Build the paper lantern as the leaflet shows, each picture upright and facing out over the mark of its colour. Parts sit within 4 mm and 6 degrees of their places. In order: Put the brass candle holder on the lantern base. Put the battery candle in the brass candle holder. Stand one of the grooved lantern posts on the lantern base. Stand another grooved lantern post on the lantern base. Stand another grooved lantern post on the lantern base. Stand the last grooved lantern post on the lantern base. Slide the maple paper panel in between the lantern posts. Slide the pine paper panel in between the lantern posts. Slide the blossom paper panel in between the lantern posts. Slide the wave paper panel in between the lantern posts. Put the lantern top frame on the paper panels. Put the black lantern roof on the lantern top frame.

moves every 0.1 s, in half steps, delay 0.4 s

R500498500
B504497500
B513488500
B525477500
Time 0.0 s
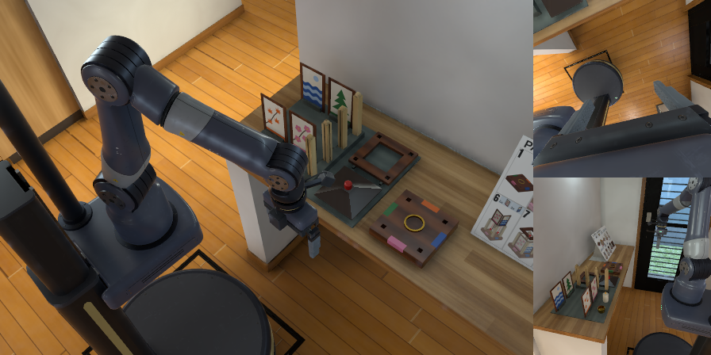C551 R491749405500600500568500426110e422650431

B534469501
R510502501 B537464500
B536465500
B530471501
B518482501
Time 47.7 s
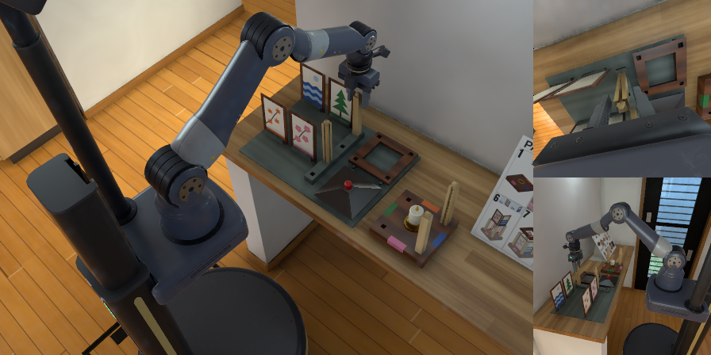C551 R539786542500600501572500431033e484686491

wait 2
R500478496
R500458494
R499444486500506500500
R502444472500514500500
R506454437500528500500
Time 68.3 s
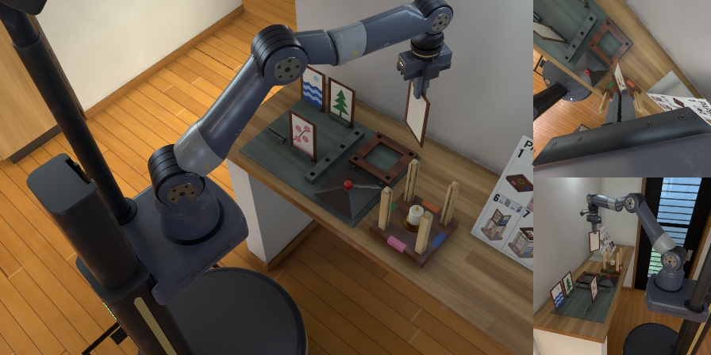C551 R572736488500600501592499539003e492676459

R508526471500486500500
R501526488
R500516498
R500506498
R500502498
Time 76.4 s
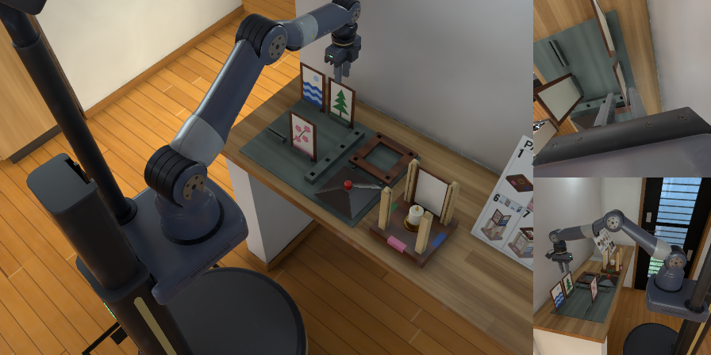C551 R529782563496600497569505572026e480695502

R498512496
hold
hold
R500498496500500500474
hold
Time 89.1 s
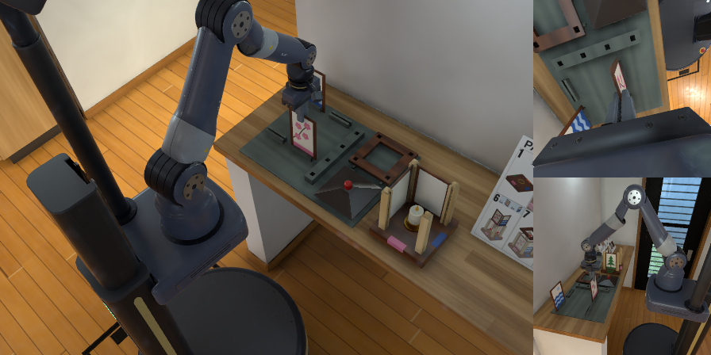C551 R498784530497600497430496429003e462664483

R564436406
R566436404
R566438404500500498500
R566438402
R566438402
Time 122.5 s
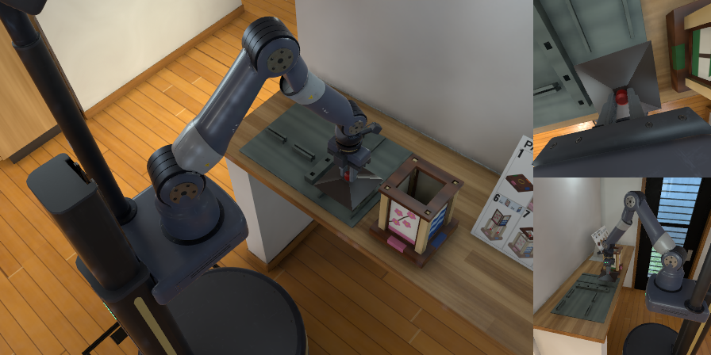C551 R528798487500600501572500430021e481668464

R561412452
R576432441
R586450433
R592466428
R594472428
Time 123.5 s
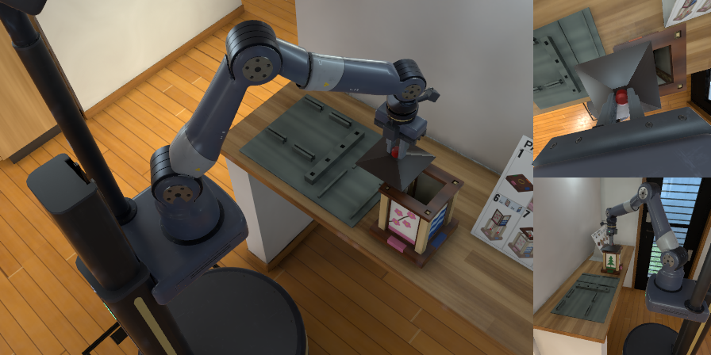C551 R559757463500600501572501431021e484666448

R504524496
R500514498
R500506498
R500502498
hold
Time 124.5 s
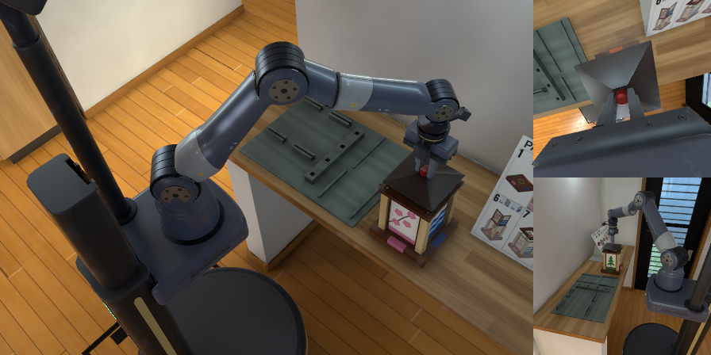C551 R570763455500600500572500430021e492673446

R498508494
R502508496
R500510498
R500510498
R500510498
R500510496
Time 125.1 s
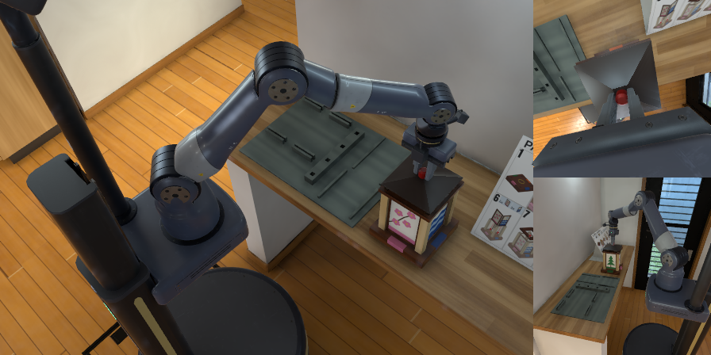C551 R569765454500600500572500431021e492673446

R500508496
R500504496
hold
R500500498
hold
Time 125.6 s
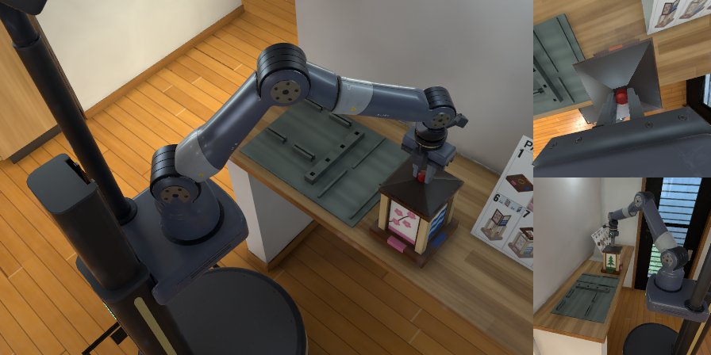C551 R569768454500600500572500431021e493674446

R500502498500498500517
hold
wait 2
R500494496
R500482496
R500466498
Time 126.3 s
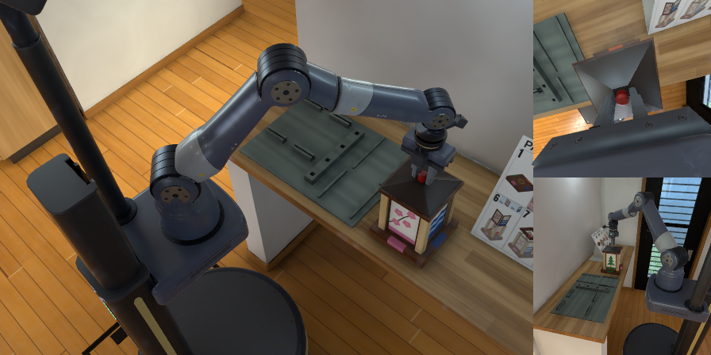C551 R569769454500600500572500431037e493674446

R496448498
R486436497500500500522
R472434494
R453442493
R439456492
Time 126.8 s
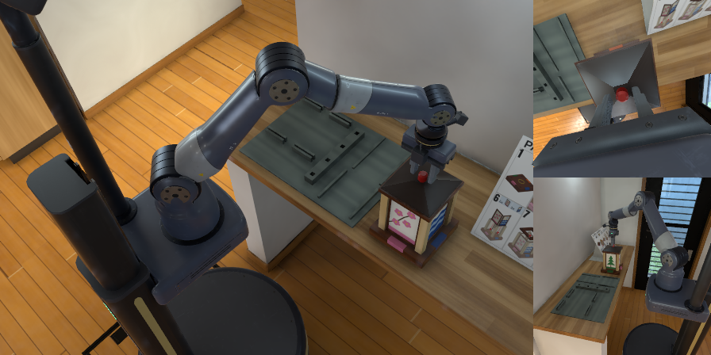C551 R569763454500600500572500431038e490672446

R437470492
R449484493
R470492494
R488496497
hold
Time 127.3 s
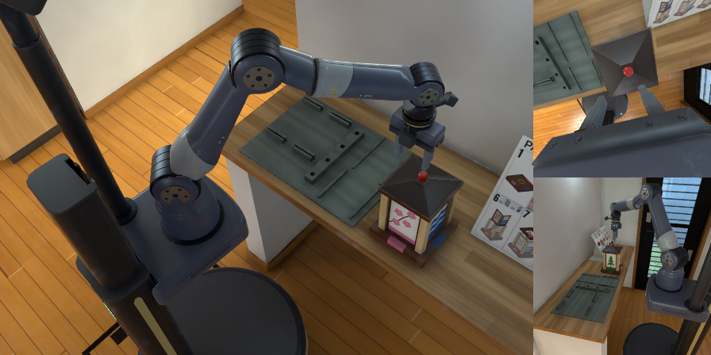C551 R557749453501600500572500431060e476661445

R500500498
hold
hold
hold
hold
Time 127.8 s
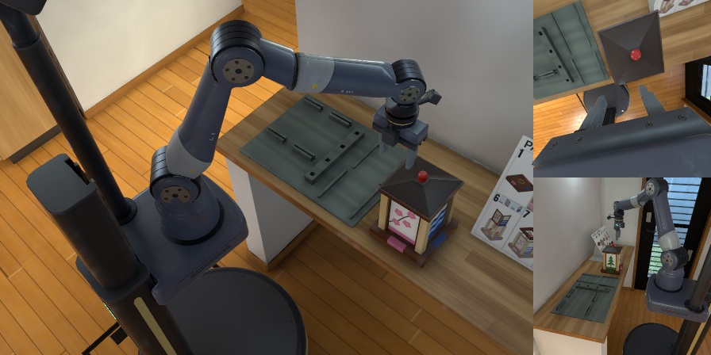C551 R551747453500600500572500431060e473658444

hold
hold
hold
hold
hold
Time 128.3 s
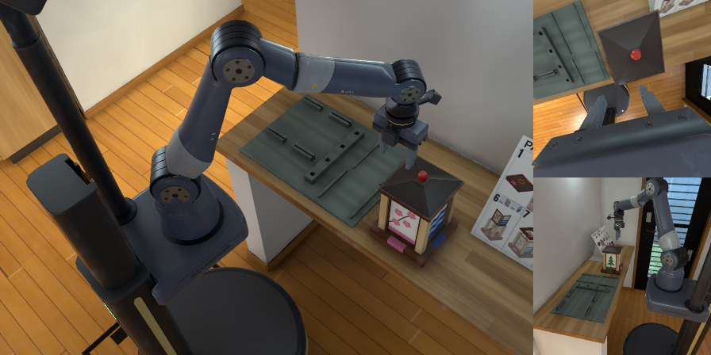C551 R551747453500600500572500431060e473658444

hold
hold
hold
hold
hold
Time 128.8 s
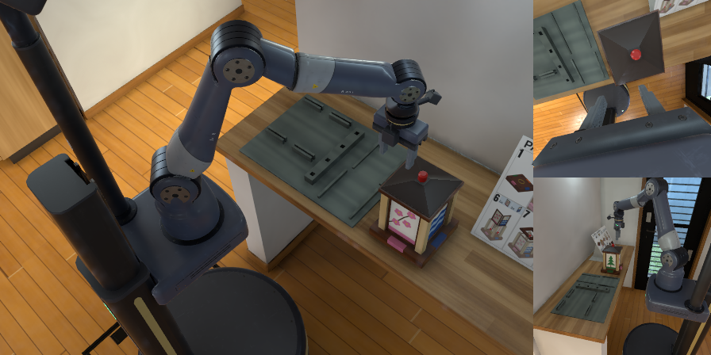C551 R551747453500600500572500431060e473658444

done
